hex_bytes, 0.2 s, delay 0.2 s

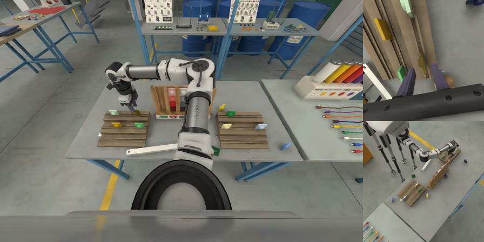R -273 519 465, 0 100 0, 2 0 100, 36. Base. Head 0 54. Camera 644, 0 81 58, 100 0 0

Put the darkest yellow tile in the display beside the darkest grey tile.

8017FE82B800800800FFE800800800800800
